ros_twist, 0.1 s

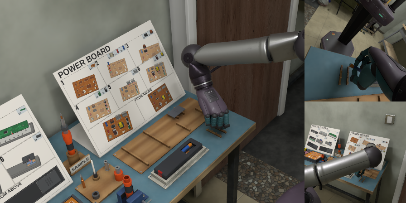R 523 75 42, 0 0 -100, -100 -2 0, 1, tips 17 34 107, 19 56 108, 7 44 68, -10 41 61, -22 40 55. Camera -313 596 903, 75 -28 -60, -41 -91 -9

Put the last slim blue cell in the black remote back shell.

twist: {linear: {x: -0.016, y: 0.048, z: 0.033}, angular: {x: 0.01, y: 0.00, z: -1.43}}
gripper: {position: 0.000}
thumb: {thumb_x: 0.000, thumb_y: 0.000, thumb_z: 0.000}
index: {index_x: 0.000, index_y: 0.000, index_z: 0.000}
middle: {middle_x: 0.000, middle_y: 0.000, middle_z: 0.000}
ring: {ring_x: 0.000, ring_y: 0.000, ring_z: 0.000}
little: {little_x: 0.000, little_y: 0.000, little_z: 0.000}
